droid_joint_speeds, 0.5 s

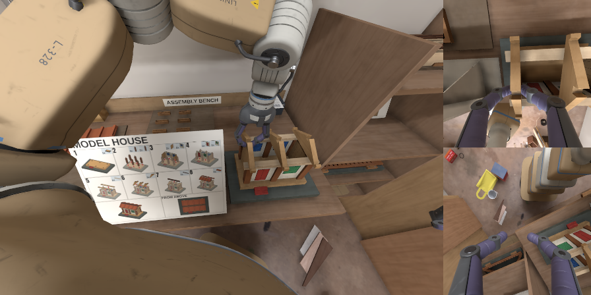R joints 145 45 -112 126 -84 41 76, 293 -297 287, -1 0 -100, 1 100 0, 34, tips 0 -25 146, 0 25 147. L joints 123 -4 -118 80 -68 37 -68, 408 84 198, -2 4 -100, 50 -87 -5, 9, tips 0 12 145, 0 -14 146. Torso joints 535. Base. Head 25 50. Camera 89 31 550, 58 27 -77, 42 -91 0

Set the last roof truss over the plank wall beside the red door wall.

[0.00, 0.00, 0.00, -0.01, 0.00, 0.00, -0.01, 0.73, 0.000, 0.000, 0.000, 0.000, 0.000, 0.000, -0.02, 0.00, -0.01, -0.01, 0.01, -0.01, 0.00, 1.00, 0.000, 0.051, 0.028, 0.000, -0.076, 0.050, 0.000, 0.000, 0.000, 0.000, 0.00, 0.00]
